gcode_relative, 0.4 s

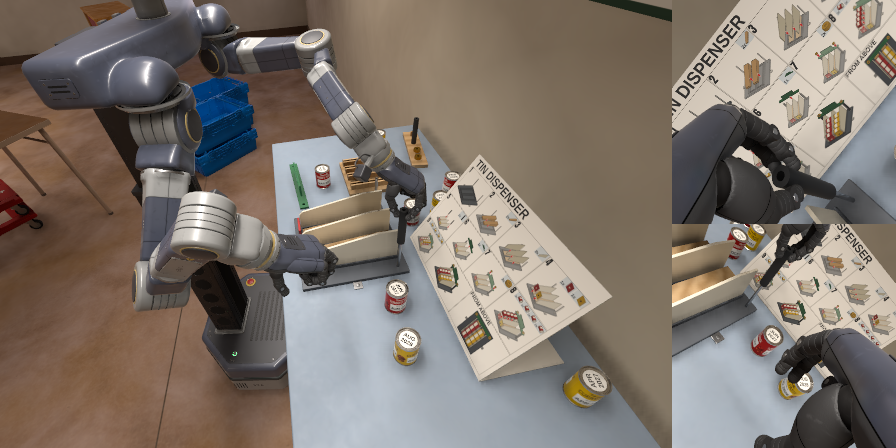R 336 -440 245, -1 0 -100, 86 50 -1, 59, tips 15 10 124, 24 83 125, 7 83 125, -10 40 66, -21 39 59. L 547 -230 206, 0 1 -100, -99 17 0, 10, tips 16 -33 124, 24 -58 125, 6 -59 125, -10 -43 56, -22 -42 51. Base. Camera 417 -791 720, -4 72 -69, 100 0 -5

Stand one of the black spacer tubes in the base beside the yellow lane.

T1 G91 G1 X0.0 Y0.0 Z0.0 A0.0 B0.0 C0.0 S58.7
T2 G91 G1 X-0.3 Y-1.2 Z-65.0 A0.0 B0.0 C0.0 S0.0
